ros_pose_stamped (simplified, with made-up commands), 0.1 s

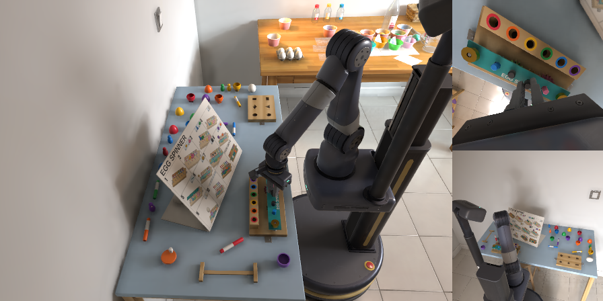R 321 180 71, 0 0 -100, 72 -69 0, 15. Base. Camera 407 874 957, 8 -71 -70, -100 -6 -5
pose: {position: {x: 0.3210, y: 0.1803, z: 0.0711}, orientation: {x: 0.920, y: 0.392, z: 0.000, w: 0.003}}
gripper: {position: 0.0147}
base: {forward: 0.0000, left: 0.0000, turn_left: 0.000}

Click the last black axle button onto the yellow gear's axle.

pose: {position: {x: 0.3209, y: 0.1801, z: 0.0707}, orientation: {x: 0.920, y: 0.392, z: 0.001, w: 0.002}}
gripper: {position: 0.0000}
base: {forward: 0.0001, left: -0.0001, turn_left: 0.000}
